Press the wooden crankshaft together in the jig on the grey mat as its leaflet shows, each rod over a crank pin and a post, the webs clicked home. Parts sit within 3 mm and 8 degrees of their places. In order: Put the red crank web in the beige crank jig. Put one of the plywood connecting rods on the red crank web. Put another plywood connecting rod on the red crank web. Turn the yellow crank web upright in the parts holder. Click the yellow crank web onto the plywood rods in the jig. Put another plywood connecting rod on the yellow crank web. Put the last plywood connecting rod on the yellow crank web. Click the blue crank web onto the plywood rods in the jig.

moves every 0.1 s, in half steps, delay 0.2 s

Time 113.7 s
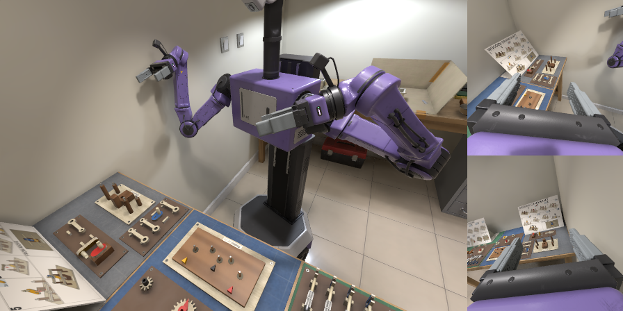C535 R409548461458518411411511545094e432620495 L510553355406532511521529593094e622591366

hold
B497500504
B490500513
B480500527
L508498503 B469499542
R507496501 B460498555
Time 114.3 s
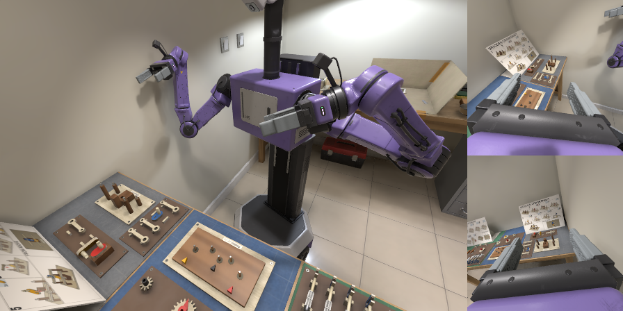C535 R412548459461519410410512542094e434620494 L516553356406532508518529594094e628591371

B452497566
L505498502 B446496572
B441496577
B439496580
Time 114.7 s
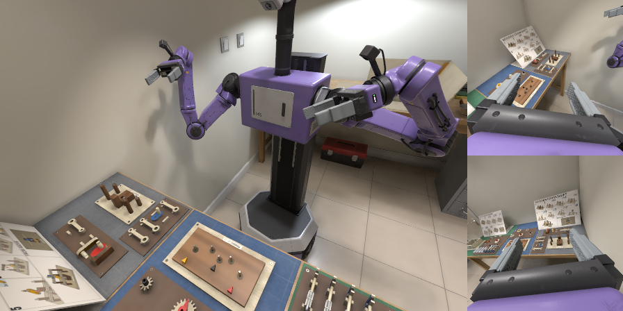C535 R429548449477519405404511526094e445620488 L550553367406532491501529596094e657591401

B439496580
R500500500 B441496580
B445496574
B450497566
